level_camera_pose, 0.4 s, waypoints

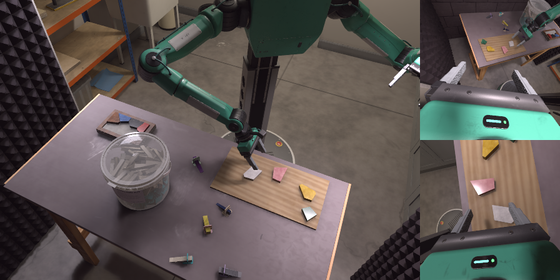R 204 1057 813, 49 84 -22, -43 1 -90, 85. L 699 764 878, -65 63 -44, -59 -5 80, 110. Base. Camera 1149, 0 76 65, 100 0 0
R551764453549584478457501410085 L675691469435563456441495580110 B500500500

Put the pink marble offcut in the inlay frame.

R574768446554584497493501400085 L675691470435563456441495580110
